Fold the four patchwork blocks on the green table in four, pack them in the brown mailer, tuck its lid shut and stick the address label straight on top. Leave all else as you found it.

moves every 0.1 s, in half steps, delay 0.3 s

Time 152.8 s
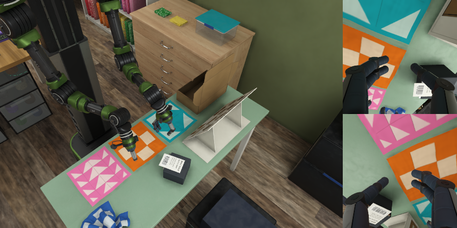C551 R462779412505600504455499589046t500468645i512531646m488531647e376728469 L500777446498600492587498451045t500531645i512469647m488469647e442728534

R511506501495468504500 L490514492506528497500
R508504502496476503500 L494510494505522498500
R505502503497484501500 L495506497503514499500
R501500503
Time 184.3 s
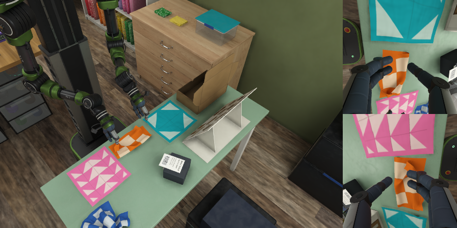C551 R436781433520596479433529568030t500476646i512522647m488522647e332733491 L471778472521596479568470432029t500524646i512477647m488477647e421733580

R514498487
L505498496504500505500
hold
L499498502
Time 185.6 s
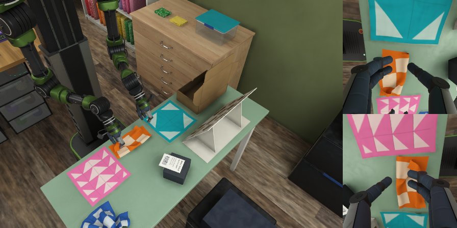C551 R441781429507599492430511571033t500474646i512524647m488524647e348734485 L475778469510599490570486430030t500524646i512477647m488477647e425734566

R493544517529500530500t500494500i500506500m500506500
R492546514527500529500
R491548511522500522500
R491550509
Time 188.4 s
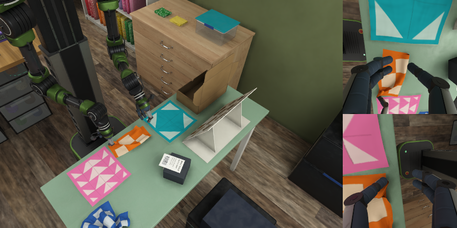C551 R418799447480596519433472568051t500465646i512533647m488533647e341734488 L475778469510599490570486430030t500524646i512477647m488477647e425734566

R492472507
R494468506
R497464505
R498462503
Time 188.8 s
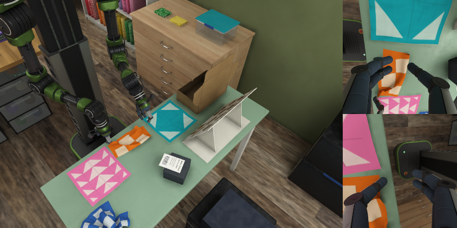C551 R415797449480596519433472568051t500465646i512533647m488533647e338734490 L475778469510599490570486430030t500524646i512477647m488477647e425734566

R498464503
R499470502
R499480502
hold
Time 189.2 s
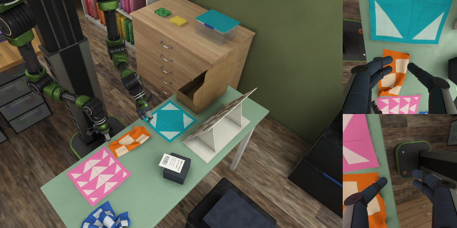C551 R414792450480596519433472568051t500465646i512533647m488533647e337733490 L475778469510599490570486430030t500524646i512477647m488477647e425734566

hold
hold
hold
hold
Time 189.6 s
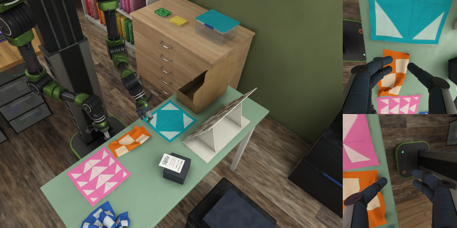C551 R414788450480596519433472568051t500465646i512533647m488533647e337733490 L475778469510599490570486430030t500524646i512477647m488477647e425734566

hold
hold
R498500503
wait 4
R498492495498502499500t500501500m500499500 L495500497501494503500
R500484488496504495500 L490500492502486505500
R500474479490508492500t500505499i500496499m500496499 L484500487502476508500
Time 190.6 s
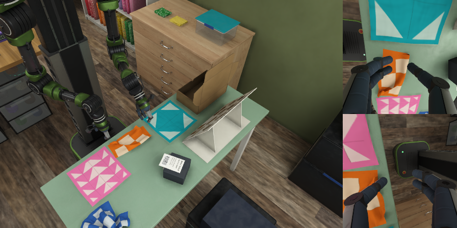C551 R414788450480596519433472568051t500465646i512533647m488533647e337733490 L475778469510599490570486430030t500524646i512477647m488477647e425734566

R500468475488510489500t500504500i500496500m500496500 L480498482504468509500i500499500
R500464470486510488500t500505499i500496499m500495499 L477500480505462512500
R500464468486510488500t500512497i500491498m500490498 L475500479505460512500
R501464466485510489500t500503500i500498500m500498500 L475500479505460512500
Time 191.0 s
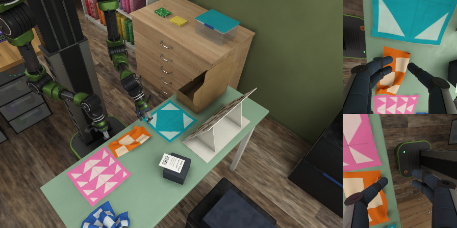C551 R414786448483597517434476571047t500468645i512532646m488531647e336733491 L473778467508599492575489435030t500524646i512477647m488477647e425734564

R502466464485512489500t500507498i500494499m500494499 L477500480505460512500
R502468464485512489500t500498501i500501501m500501501 L477502480505460512500
R502470464486512488500t500505500i500496500m500496500 L478502481505460512500t500501500m500499500
R502472464486512488500t500498502i500499501m500500501 L478502481505460512500
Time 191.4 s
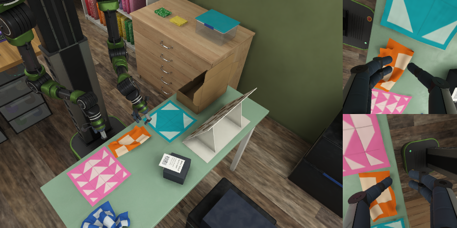C551 R415780442490599511437485576033t500475644i512526646m488525646e335733492 L469778464503600496588496453030t500524646i512476647m488477647e427734558

R501476462485510489500t500503500i500497500m500497500 L478504481505460512500
R504478461487510490500t500497501i500500501m500501501 L478504481505460512500
R502480460490508494500m500501500 L478504481504460514500
R503482458491508495500 L480504482506460515500
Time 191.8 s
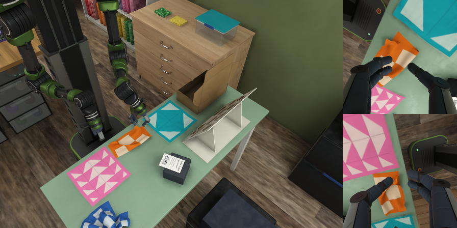C551 R416775436497600504441495581029t500477645i512524646m488523646e334733493 L466779461497600498596503473031t500525646i512476647m488477647e429733551

R503482458493508496500 L480506482505460512500
R503484458493508496500 L482506483503458511500
R503484458493508496500 L481508485502458508500
R503484458493508496500 L481508485502458505500
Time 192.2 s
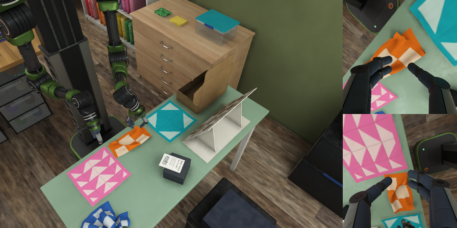C551 R416772429501600498445502584032t500475645i512524647m488524646e335733493 L463780458490599499599510495031t500525646i512476647m488477647e431732543

R504484456493508496500 L481512485501458503500
R505484455493508496500 L481514485499458502500
R505486455493508496500 L481518485499458502500
R504486452493508496500 L483520486499458502500
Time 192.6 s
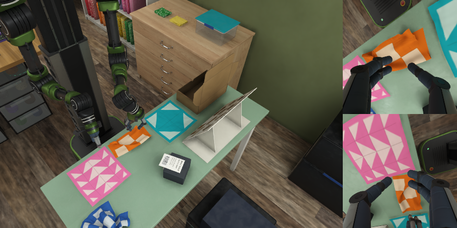C551 R417770422503600495449506586032t500475645i512524647m488524646e339733492 L460781455486599498597514518031t500525646i512476647m488477647e432731538

R503488454493508496500 L483522486499458502500
R504490452493508496500 L483524486499458502500
R504490452492506498500 L484526489499458502500
R503492454492506498500 L484524489499460502500
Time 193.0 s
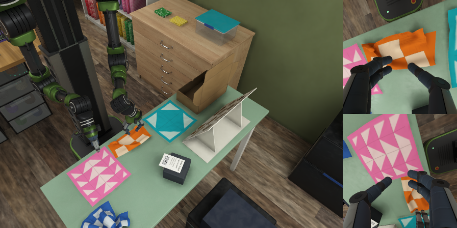C551 R418768415504600491453510588032t500475645i512524647m488524646e342734489 L457784452486599494590515540031t500525646i512476647m488477647e432729534

R503494458493506496500 L485522489499464502500
R503496465493506496500 L489520491499470502500
R502498471 L492516493499476502500
R503498483 L495510497
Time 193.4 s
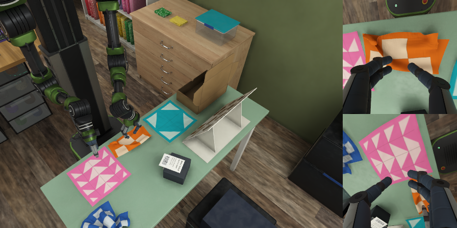C551 R418767407506599487456514589032t500475645i512524647m488524646e345734487 L454788450487599490579516560031t500525646i512476647m488477647e432728530

hold
hold
hold
R499498502
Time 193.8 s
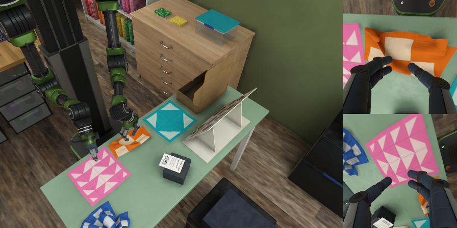C551 R419767402507599485459517590032t500475645i512524647m488524646e347734485 L453791448488599488570517569031t500525646i512476647m488477647e432727528

hold
L499506502502502497500
L496518503509508489500
L495530502515514481500
L493538501519518478500
L494542499517516482500
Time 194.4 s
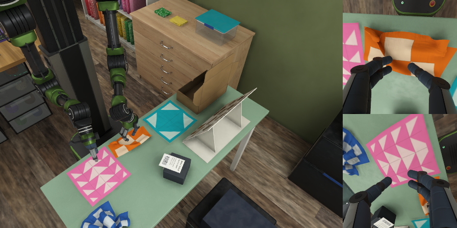C551 R419767402507599485459517590032t500475645i512524647m488524646e348734485 L453791448488599489571516569031t500525646i512476647m488477647e432727527

L496544500511510488500
L499536502
L501524503
hold
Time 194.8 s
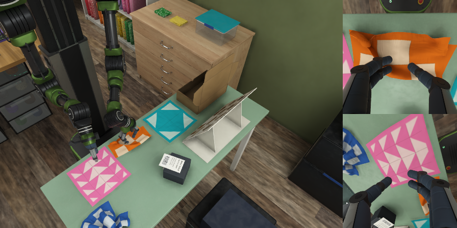C551 R419767402507599485459517590032t500475645i512524647m488524646e348734485 L452798448498600499577502564031t500525646i512476647m488477647e431725523

L499502502
hold
hold
L499500502
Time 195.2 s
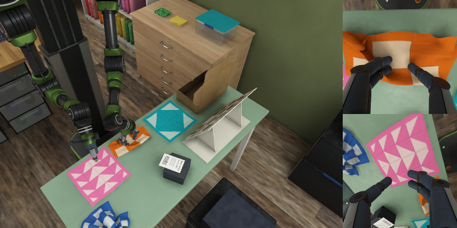C551 R419767402507599485459517590032t500475645i512524647m488524646e348734485 L452802448500600500578500563031t500525646i512476647m488477647e430724520

hold
L501502503
Lm500500499
L501502503
hold
L499502502m500499500
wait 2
L500504504
Lt500497500i500502500m500501500
Lt500494498i500505499m500504499
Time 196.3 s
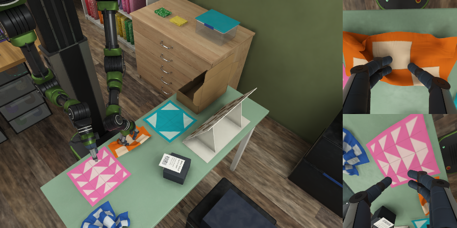C551 R419767402507599485459517590032t500475645i512524647m488524646e348734485 L452802448500600500578500563031t500525645i512477647m488476646e430724520

L501502503t500491497i500508498m500507498
hold
Lt500492497i500507498m500507498
L499502502t500505503i500496502m500497502
Lt500505503i500497502m500496502
Lt500501501i500500501m500499501
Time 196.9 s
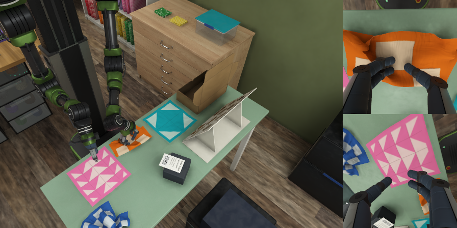C551 R419767402507599485459517590032t500475645i512524647m488524646e348734485 L452802448500600500578500563016t500516643i512483645m488482645e430724520

Lt500499500i500499501m500499501
Lt500492498i500505499m500505499
Lt500487495i500509497m500509497
Li500509497
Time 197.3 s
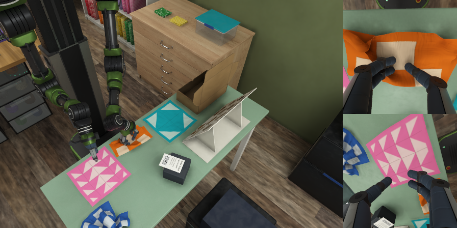C551 R419766402507599485459517589032t500475645i512524647m488524646e348734485 L452802448500600500578500563017t500518644i512484645m488483645e430724520

L500502504t500491497i500508498m500508498
Lt500498500i500503500m500503500
L499502502t500502502i500499501m500500501
Lt500503503i500498502m500499502
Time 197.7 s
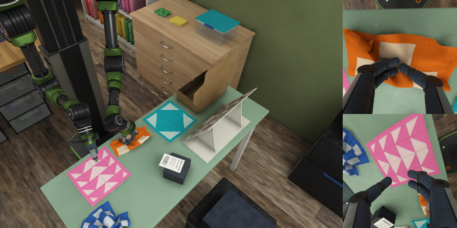C551 R419767402507599485459517590032t500475645i512524647m488524646e348734485 L452803448500600500578500563000t500506640i512492643m488490643e430724520

Lt500504503i500497502m500498502
Lt500504502i500497502m500497502
Lt500504502i500496502
Lt500506502i500495502m500496502
hold
Lt500506502i500495502m500496502
L500502504t500502501i500498501m500498501
Lt500495499i500503500m500502500
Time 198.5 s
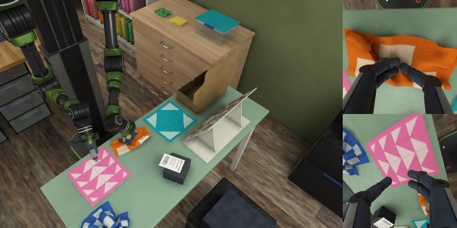C551 R419767402507599485459517590032t500475645i512524647m488524646e348734485 L452803448500600500578500563001t500509643i512492645m488491644e430724520

Lt500489495i500508497m500507497
Lt500487494i500510496m500510496
Lt500487493i500511495m500512495
L501502503i500508497m500511496
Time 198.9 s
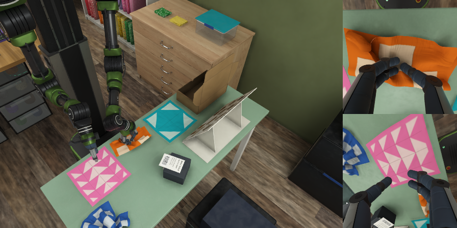C551 R419767402507599485459517590032t500475645i512524647m488524646e348734485 L452803448500600500578500563000t500508643i512492645m488491645e430724520

L501504503t500482489i500513493m500517492
Lt500480488i500513493m500519491
Li500513493
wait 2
L501492503498500503500
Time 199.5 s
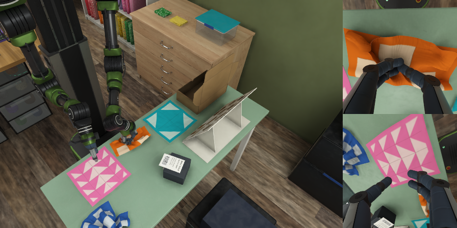C551 R419767402507599485459517590032t500475645i512524647m488524646e348734485 L452803448500600500578500563000t500504641i512499642m488492644e430724520

L501478503494498506500
L501460503492496510500
L500446504489496512500m500520491
L500440504487496516500
L500440504486496517500i500513493
L497442501482496520500t500480488
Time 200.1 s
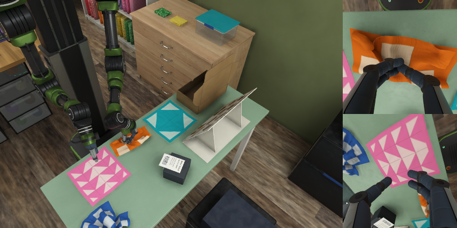C551 R419767402507599485459517590032t500475645i512524647m488524646e348734485 L452799448497600497577504563000t500503641i512499642m488492644e431725522

L497444498481496522500
L496446495480496523500
L492448493480496523500m500520490
L490450492480496523500
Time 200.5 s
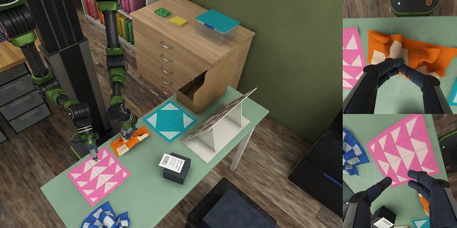C551 R419767402507599485459517590032t500475645i512524647m488524646e348734485 L452790448487599489575517564000t500503641i512500642m488492645e431727527

L489450491480496523500
L487450490477496524500
L484452487477496524500
L483456486478496522500
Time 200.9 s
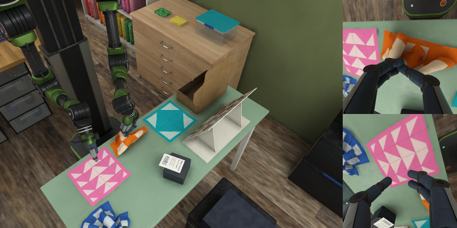C551 R419767402507599485459517590032t500475645i512524647m488524646e348734485 L450782446475594478570533563000t500503641i512499642m488492645e433729532

L483460486482496520500
L484466489484496516500
L487474490488496514500
L491482495
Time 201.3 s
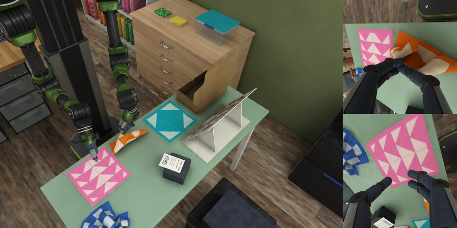C551 R419767402507599485459517590032t500475645i512524647m488524646e348734485 L448774444465587466563549560000t500503641i512499642m488492645e434730534

L495490497
hold
hold
hold
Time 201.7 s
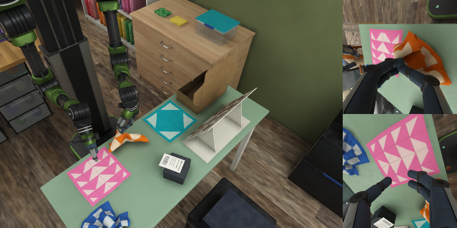C551 R419767402507599485459517590032t500475645i512524647m488524646e348734485 L446770442459582460559557558000t500503641i512499642m488492645e434730536

hold
hold
hold
hold
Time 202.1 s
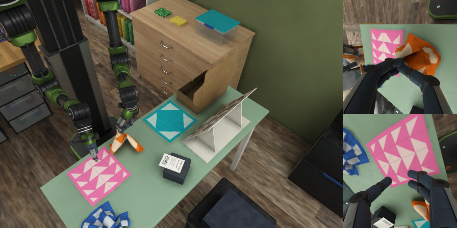C551 R419767402507599485459517590032t500475645i512524647m488524646e348734485 L446770442459582460558557558000t500503641i512499642m488492645e434730535

hold
hold
hold
hold
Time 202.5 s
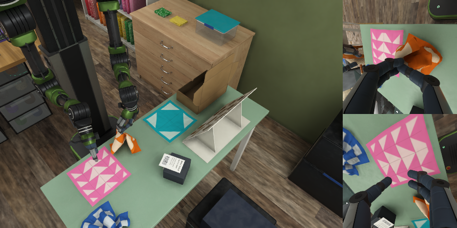C551 R419767402507599485459517590032t500475645i512524647m488524646e348734485 L446770442459582460558557558000t500503641i512499642m488492645e434730535

hold
L511500497501500498500
L521502491503502495500
L535506483508502490500
L545510477511504488500
L551516474512504486500
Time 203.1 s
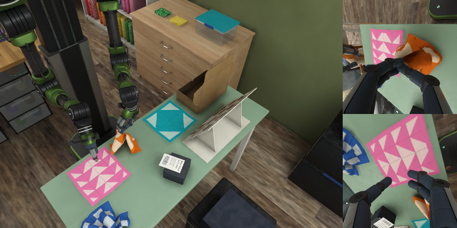C551 R419767402507599485459517590032t500475645i512524647m488524646e348734485 L446770442459582460558557558000t500503641i512499642m488492645e434730535

L552518472512504486500
L550520475513504484500
L548522476513502484500
L544526479514504483500
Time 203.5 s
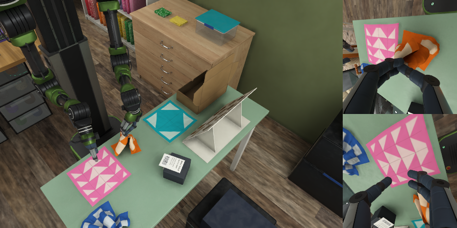C551 R419767402507599485459517590032t500475645i512524647m488524646e348734485 L452772438463586465562551559000t500503641i512499642m488492645e436727529

L542530478514504483500
L539534479515504481500
L539538479515504481500
L536544481515504481500
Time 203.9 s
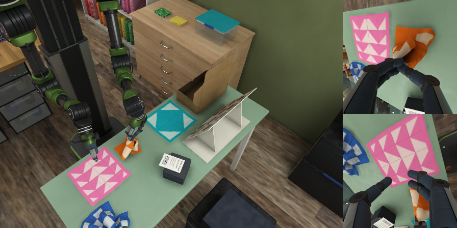C551 R419767402507599485459517590032t500475645i512524647m488524646e348734485 L460776434469591472567541562000t500503641i512499642m488492645e439724521

L535548483514504483500
L531548485514504483500
L528546486513502484500
L522540489511502485500
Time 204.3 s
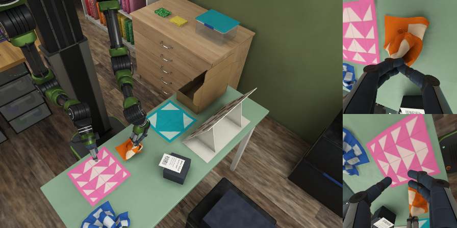C551 R419767402507599485459517590032t500475645i512524647m488524646e348734485 L467782431478596481572529563000t500503641i512499642m488492645e441719513

L516532493509502489500
L508520498
hold
hold
